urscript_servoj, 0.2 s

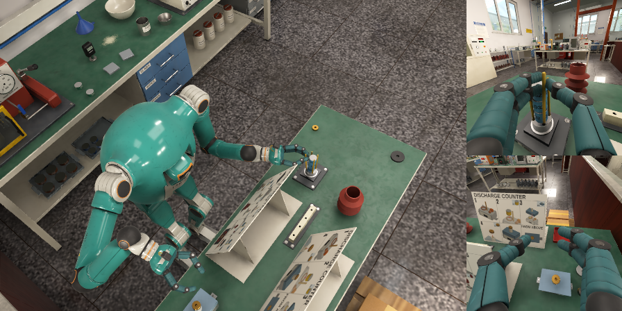R joints 39 70 25 131 -119 83 -58, 519 -344 336, 89 13 -44, 15 -99 1, 42, tips 0 -30 145, 12 30 147, -12 29 146. L joints 19 5 1 130 -44 -46 121, 530 334 152, 90 43 3, 43 -89 -11, 1, tips 0 9 146, 12 -10 146, -12 -8 147. Torso joints 425. Base. Camera 911 -539 1531, -38 43 -82, 82 57 -8
servoj([0.6840, 1.2252, 0.4312, 2.2879, -2.0734, 1.4446, -1.0110]) # right
rq_move(169) # right
set_thumb([0.000, -0.030, 0.145]) # right
set_index([0.012, 0.030, 0.147]) # right
set_middle([-0.012, 0.029, 0.146]) # right
servoj([0.3248, 0.0806, 0.0212, 2.2661, -0.7698, -0.8059, 2.1078]) # left
rq_move(253) # left
set_thumb([0.000, 0.009, 0.146]) # left
set_index([0.012, -0.010, 0.146]) # left
set_middle([-0.012, -0.008, 0.147]) # left
set_torso([0.425])
set_base([0.000, 0.000, 0.0000])

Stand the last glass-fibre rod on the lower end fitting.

rq_move(170) # right
set_thumb([0.000, -0.031, 0.145]) # right
servoj([0.3181, 0.0747, 0.0219, 2.2577, -0.7793, -0.7918, 2.1173]) # left
rq_move(255) # left
set_thumb([0.000, 0.003, 0.144]) # left
set_index([0.012, -0.006, 0.145]) # left
set_middle([-0.012, -0.002, 0.146]) # left
set_base([0.000, 0.000, 0.0001])
